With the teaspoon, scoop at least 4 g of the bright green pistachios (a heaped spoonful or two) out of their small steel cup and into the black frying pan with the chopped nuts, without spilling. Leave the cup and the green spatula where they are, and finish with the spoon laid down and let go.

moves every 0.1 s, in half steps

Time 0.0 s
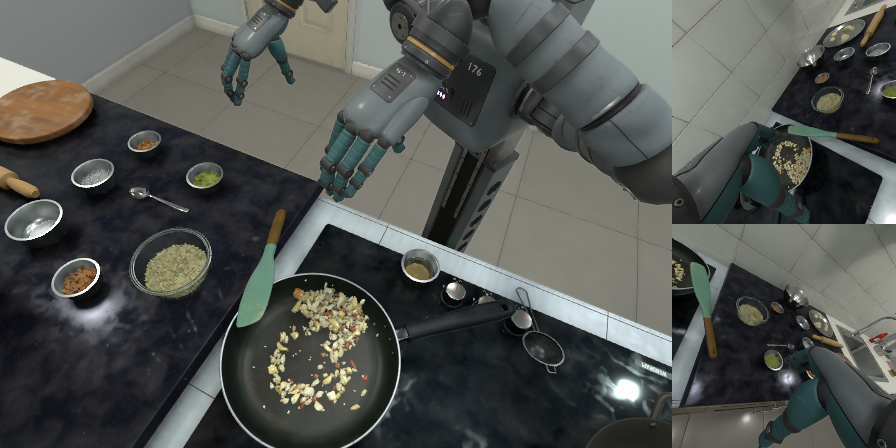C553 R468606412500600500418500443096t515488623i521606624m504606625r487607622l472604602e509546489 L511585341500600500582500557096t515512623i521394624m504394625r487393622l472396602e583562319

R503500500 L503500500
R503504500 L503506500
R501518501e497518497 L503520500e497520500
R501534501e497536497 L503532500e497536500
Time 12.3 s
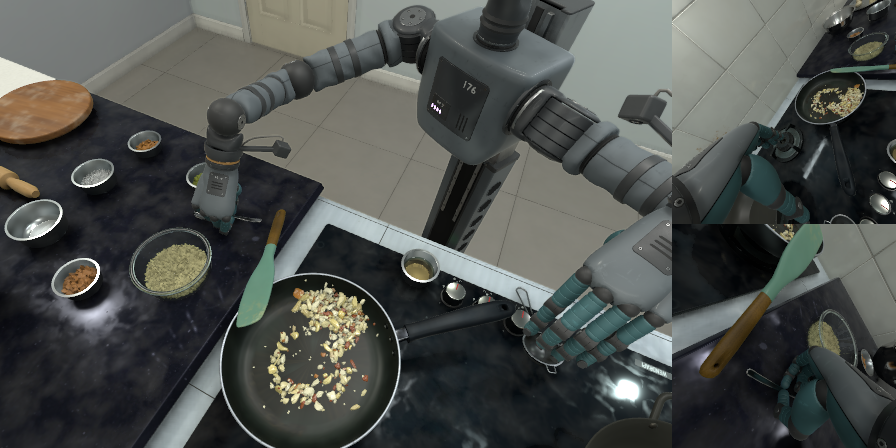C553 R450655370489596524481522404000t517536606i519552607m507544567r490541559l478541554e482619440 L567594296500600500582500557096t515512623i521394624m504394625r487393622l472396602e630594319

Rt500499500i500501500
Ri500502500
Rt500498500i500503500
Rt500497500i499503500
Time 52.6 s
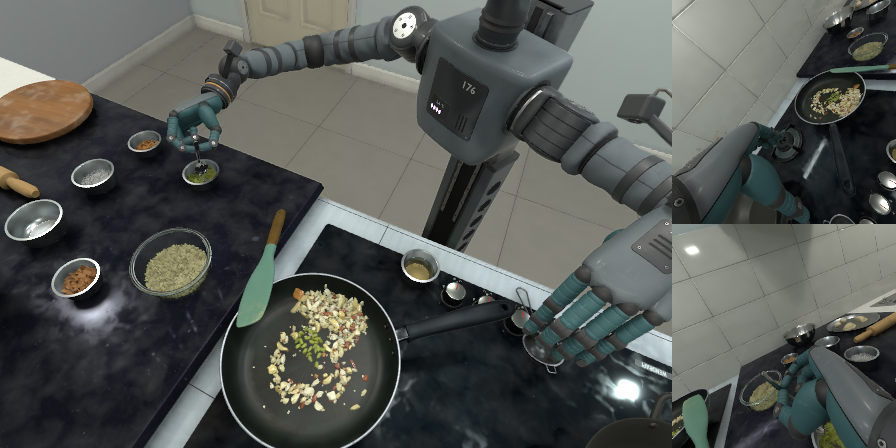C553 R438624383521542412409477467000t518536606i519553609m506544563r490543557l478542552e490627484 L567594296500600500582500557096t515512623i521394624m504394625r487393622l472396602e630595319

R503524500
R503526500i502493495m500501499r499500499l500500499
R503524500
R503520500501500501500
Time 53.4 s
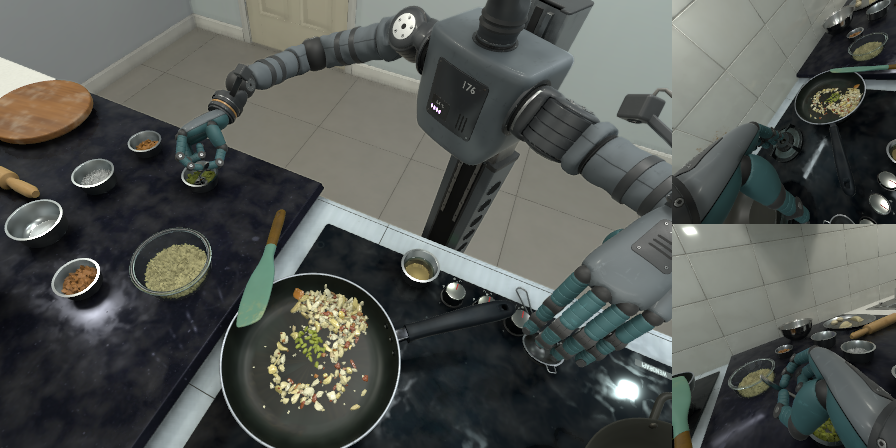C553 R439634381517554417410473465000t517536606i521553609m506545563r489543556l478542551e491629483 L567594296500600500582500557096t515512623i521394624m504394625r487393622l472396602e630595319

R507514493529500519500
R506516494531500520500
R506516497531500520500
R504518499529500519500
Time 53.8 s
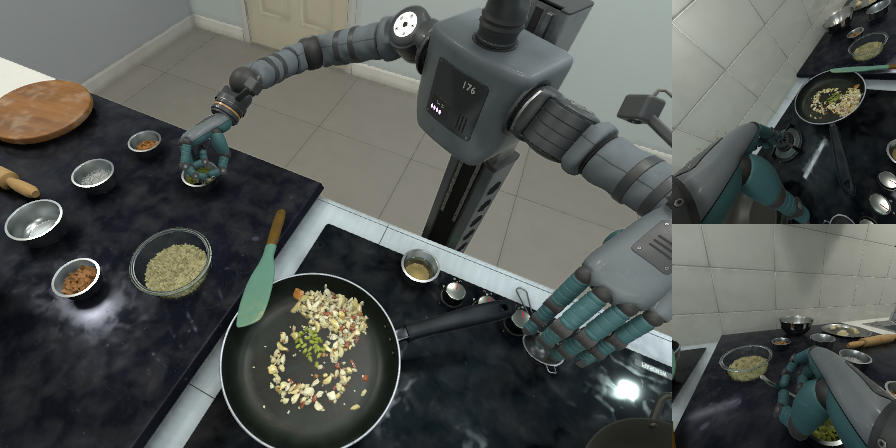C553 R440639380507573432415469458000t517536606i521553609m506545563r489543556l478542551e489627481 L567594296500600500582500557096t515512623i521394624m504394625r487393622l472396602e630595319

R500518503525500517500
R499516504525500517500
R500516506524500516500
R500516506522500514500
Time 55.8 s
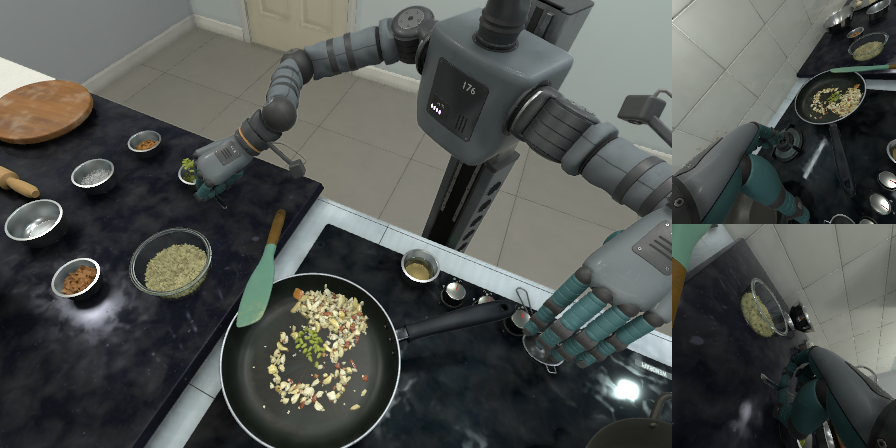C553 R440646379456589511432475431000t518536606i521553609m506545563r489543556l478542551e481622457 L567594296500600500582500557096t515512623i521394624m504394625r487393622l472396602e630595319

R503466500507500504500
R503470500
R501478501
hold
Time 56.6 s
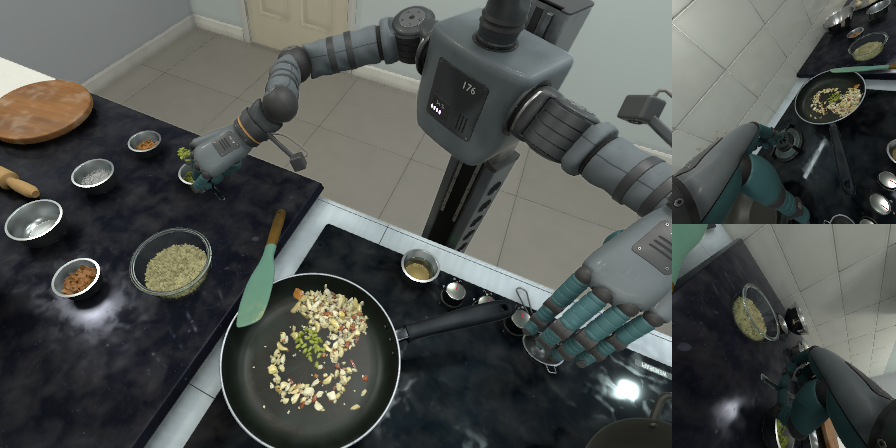C553 R440639378454587515432476430000t518536606i521553609m506545563r489543556l478542551e480619454 L567594296500600500582500557096t515512623i521394624m504394625r487393622l472396602e630595319

R500500506
hold
R499500504
hold
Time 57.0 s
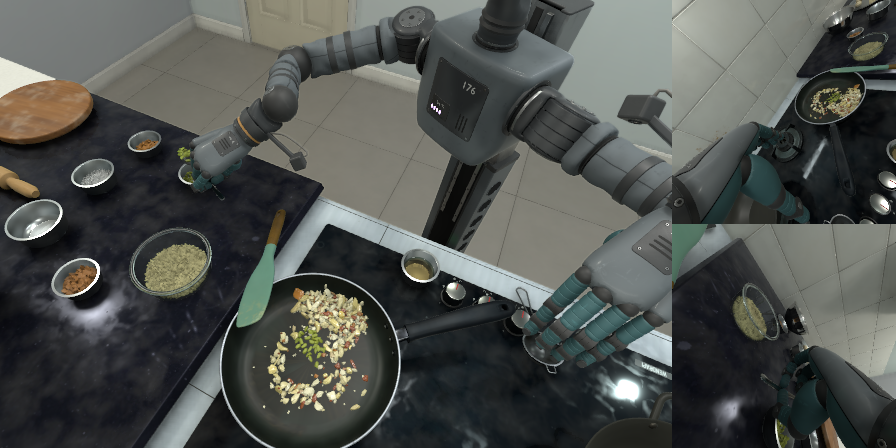C553 R440639379454587515432476430000t519536606i521553609m506545563r489543556l478542551e480619454 L567594296500600500582500557096t515512623i521394624m504394625r487393622l472396602e630594319

hold
R506494497500498500500
R513486490497496500500
R521474482494494500500
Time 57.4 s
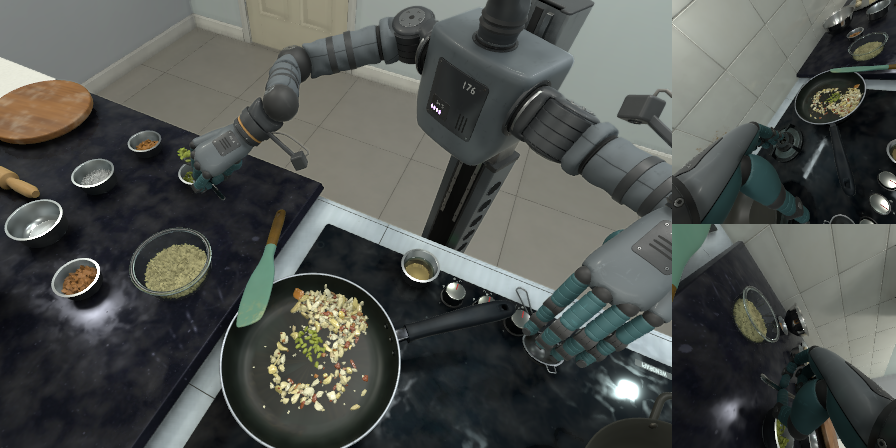C553 R441638378454588514433476429000t519536606i521553609m506545563r489543556l478542551e480619454 L567594296500600500582500557096t515512623i521394624m504394625r487393622l472396602e630595319

R529468475493492501500
R536466468493490501500
R540468464494488500500
R547474460497486500500e500486466
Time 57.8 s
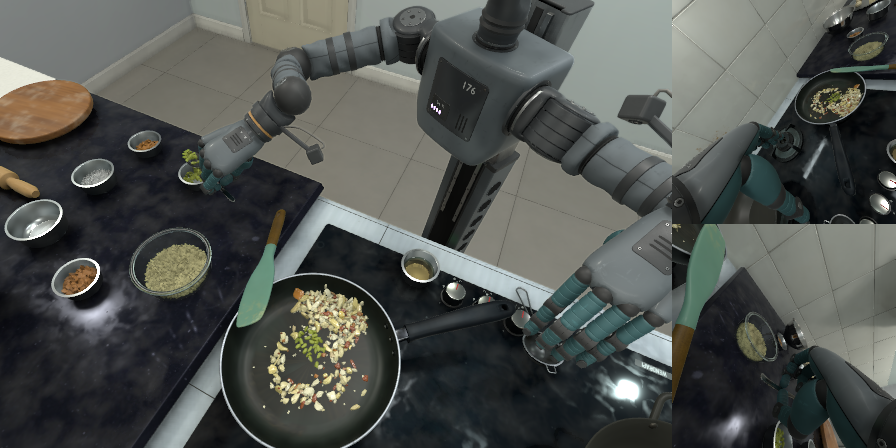C553 R448631370453588506439472426000t519536606i521553609m506545563r489543556l478542551e480617449 L567594296500600500582500557096t515512623i521394624m504394625r487393622l472396602e630595319

R551480455497486500500e502488462
R553484454497484500500e505492459
R554486453500484500500
R557488450500482500500
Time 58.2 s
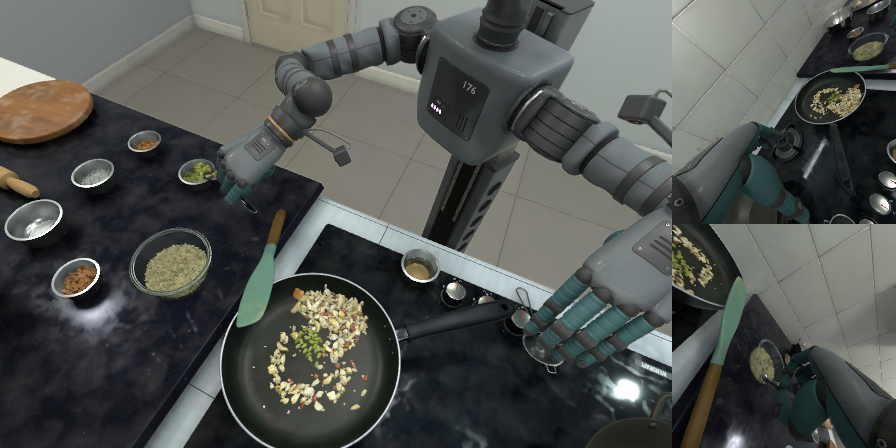C553 R460627359452588500448471420000t519536606i521553609m506545563r489543556l478542551e481615440 L567594296500600500582500557096t515512623i521394624m504394625r487393622l472396602e630594319

R559490448500480500500
R560490450500480500500
R561492448500480500500
R560494447499478499500
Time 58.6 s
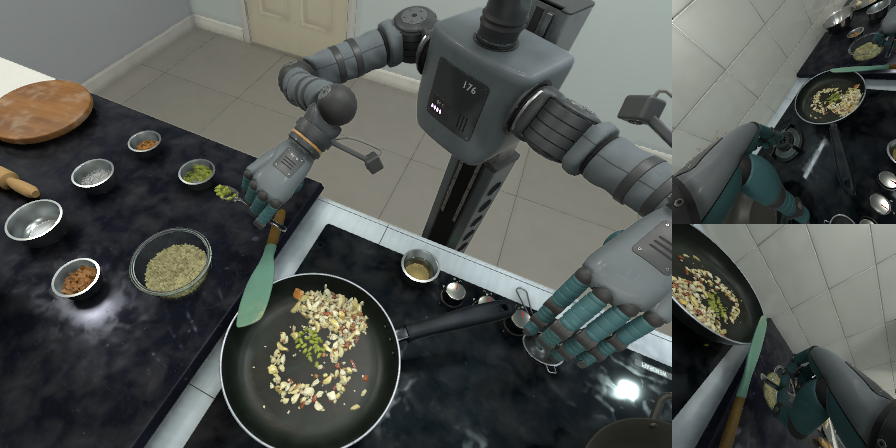C553 R472626348453588494459472413000t519536606i521553609m506545563r489543556l478542551e484614430 L567594296500600500582500557096t515512623i521394624m504394625r487393622l472396602e630594319

R562496446499478499500
R561498448500480500500e519490456
R561498448499478501500
R560498450497476500500
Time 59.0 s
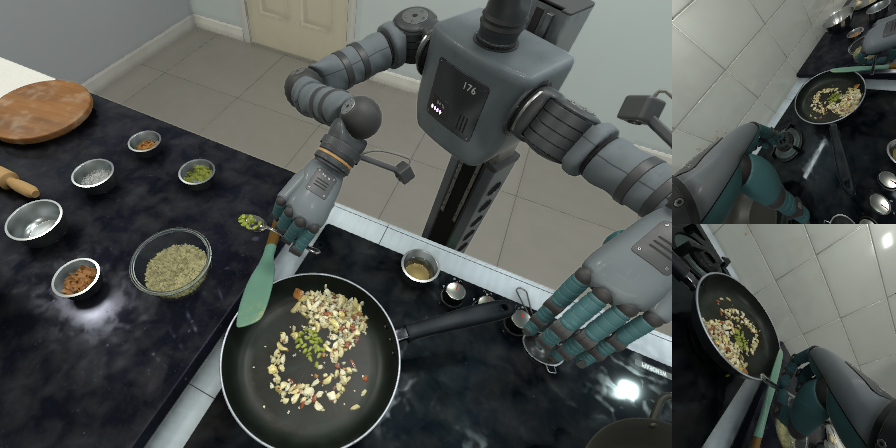C553 R487625333455588485476472407000t519536606i521553609m506545563r489543556l478542551e488613421 L567594296500600500582500557096t515512623i521394624m504394625r487393622l472396602e630594319

R559500451499476499500
R557500453499476499500
R554500453497478497500
R553500454499480496500e520478469
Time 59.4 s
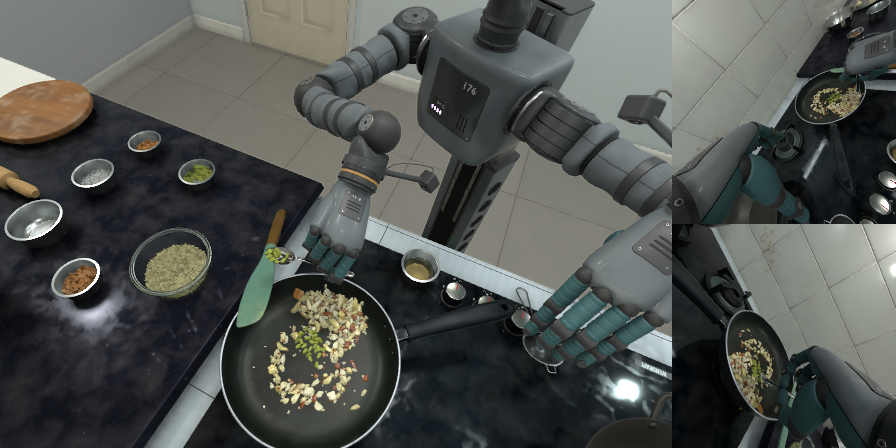C553 R500625322459588477492471404000t519536606i521553609m506545563r489543556l478542551e493613413 L567594296500600500582500557096t515512623i521394624m504394625r487393622l472396602e630594319

R550500454499480496500e516462473
R547502454499484496500e519458473
R547504454499488496500e526460469
R543504455499494490500e532464466
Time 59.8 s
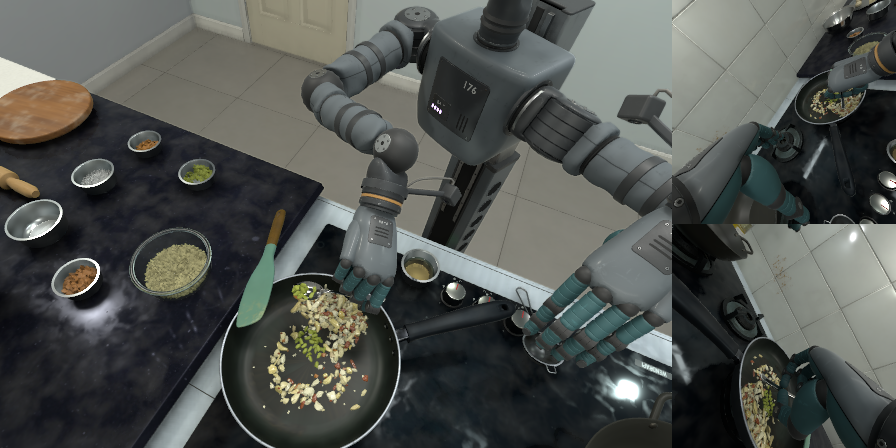C553 R510626312465590473502472404000t519536606i521553609m506545563r489543556l478542551e498603407 L567594296500600500582500557096t515512623i521394624m504394625r487393622l472396602e630594319

R539504457497498483500e533468468 Le497500500
R530506462496500476500e529480478
R523506472496500470500e521488482
R514504480496502467500e514492489
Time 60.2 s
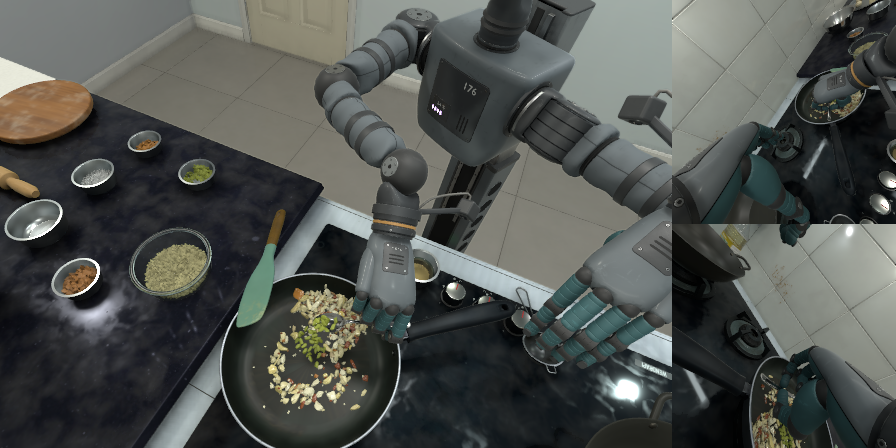C553 R518628301482594471499470405000t519536606i521553609m506545563r489543556l478542551e503598401 L567594296500600500582500557096t515512623i521394624m504394625r487393622l472396602e630594319

R509502486496502465500e509490494
R503502492496504465500e504494496
R499498493496506465500e501502501
R494496494496506465500e501502499
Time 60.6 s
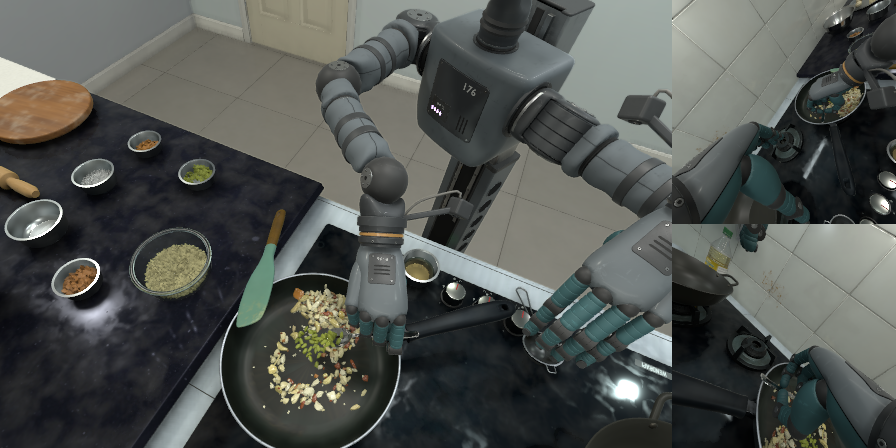C553 R520629298503595469489470405000t519536606i521553609m506545563r489543556l478542551e504597401 L567594296500600500582500557096t515512623i521394624m504394625r487393622l472396602e629594319

R492496494496508465500e501508501
R489494497493508465500e497514500
R487490501493508465500e493508504
R483486503495506466500e496508504
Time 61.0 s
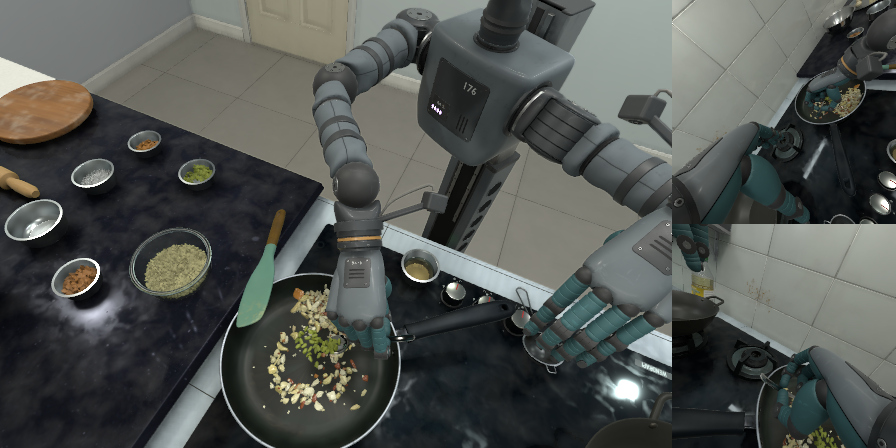C553 R519627296530588464474471408000t519536606i521553609m506545563r489543556l478542551e502598403 L567594296500600500582500557096t515512623i521394624m504394625r487393622l472396602e630594319

R482486504493506465500e494514506
R482486504493506465500e493516504
R480486505492506466500e493514504
R479488507492506466500e493516510
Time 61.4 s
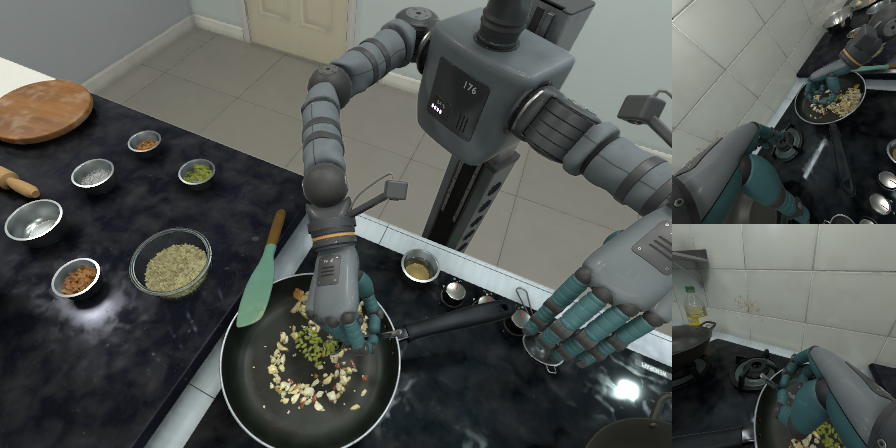C553 R515624295548577459464475410000t519536606i521553609m506545563r489543556l478542551e500601405 L567594296500600500582500557096t515512623i521394624m504394625r487393622l472396602e630594319

R477488508492506466500e493514507
R476488510492506466500e494518506
R477488508492506466500e499524501
R480490508492504472500e500518500
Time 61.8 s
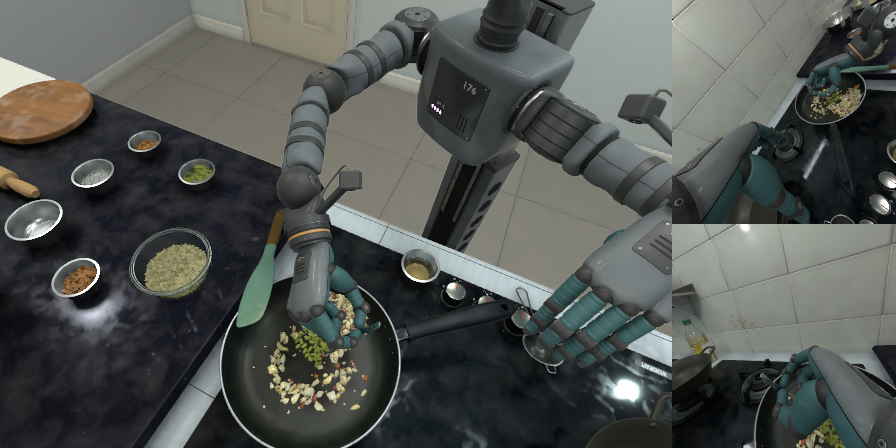C553 R510621296566557451452482414000t519536606i521553609m506545563r489543556l478542551e497604407 L567594296500600500582500557096t515512623i521394624m504394625r487393622l472396602e630594319

R486494508495504480500e499508501
hold
R503496506499500499500
hold
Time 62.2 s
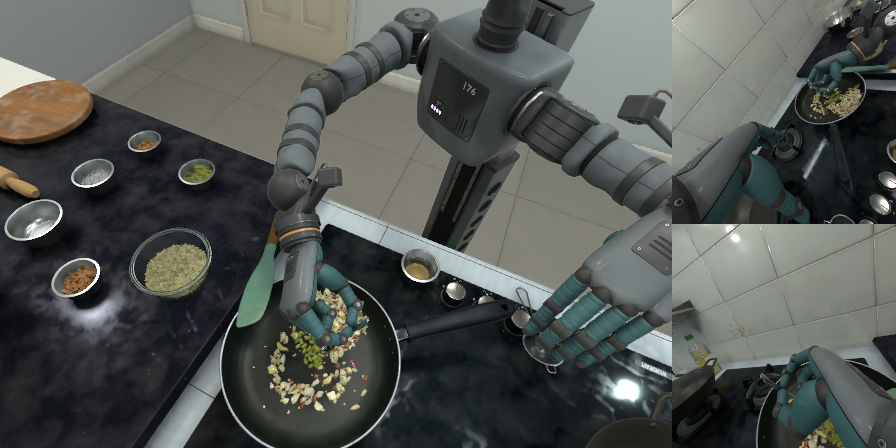C553 R508620296570550449449484415000t519536606i521553609m506545563r489543556l478542551e497605408 L567594296500600500582500557096t515512623i521394624m504394625r487393622l472396602e630594319

hold
hold
hold
hold
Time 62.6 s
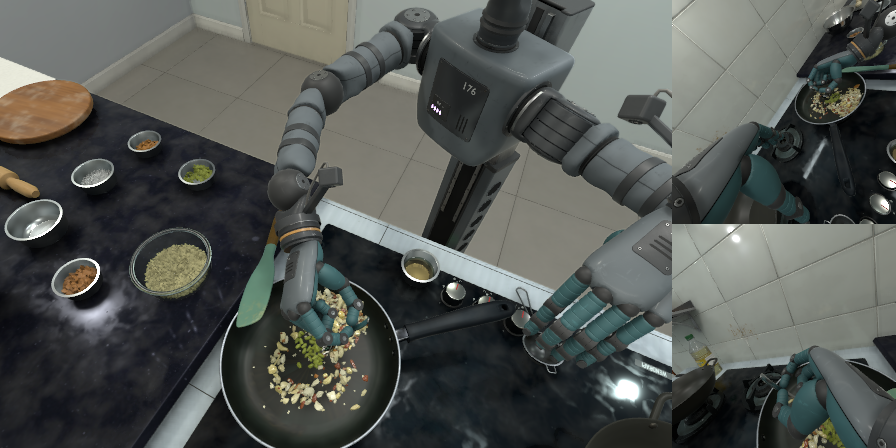C553 R508620296570550449450484415000t519536606i521553609m506545563r489543556l478542551e497605408 L567594296500600500582500557096t515512623i521394624m504394625r487393622l472396602e630594319

R503496506
hold
hold
hold
